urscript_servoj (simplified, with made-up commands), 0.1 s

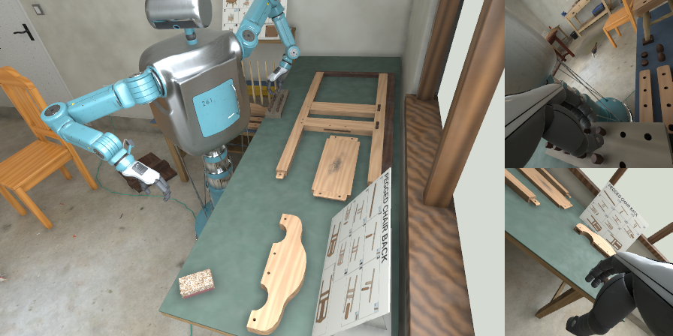R joints 108 121 -111 136 84 -51 -11, 291 -401 167, 0 0 -100, 91 42 0, 64, tips 15 7 124, 21 86 125, 5 86 125. L joints 52 126 -119 113 131 -53 -161, -31 473 64, 0 0 -100, 29 96 0, 20, tips 15 -29 124, 24 -64 125, 6 -65 125. Torso joints 340. Base. Camera 1137 -593 896, -62 44 -65, 66 74 -13
right: servoj([1.8909, 2.1099, -1.9453, 2.3773, 1.4736, -0.8898, -0.1842])
right: rq_move(84)
right: set_thumb([0.015, 0.007, 0.124])
right: set_index([0.021, 0.086, 0.125])
right: set_middle([0.005, 0.086, 0.125])
left: servoj([0.9043, 2.1941, -2.0834, 1.9745, 2.2881, -0.9230, -2.8033])
left: rq_move(202)
left: set_thumb([0.015, -0.029, 0.124])
left: set_index([0.024, -0.064, 0.125])
left: set_middle([0.006, -0.065, 0.125])
set_torso([0.340])
set_base([0.000, 0.000, 0.0000])

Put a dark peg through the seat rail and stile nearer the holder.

right: set_index([0.021, 0.087, 0.125])
right: set_middle([0.005, 0.087, 0.125])
left: servoj([0.9232, 2.1617, -2.1174, 1.9569, 2.2884, -0.8970, -2.8042])
left: rq_move(200)
left: set_thumb([0.015, -0.030, 0.124])
left: set_index([0.023, -0.065, 0.125])
set_base([0.000, 0.000, -0.0004])
